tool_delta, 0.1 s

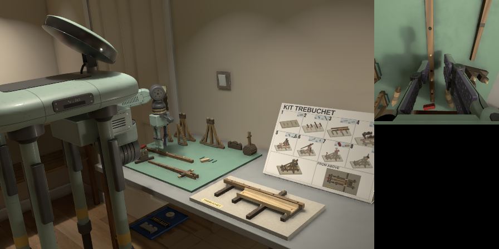R -163 559 1649, 0 100 -1, -69 0 -72, 28. Base. Camera 1454, -2 28 96, 100 8 0

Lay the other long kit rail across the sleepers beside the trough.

R448490504500499499500 B500500500
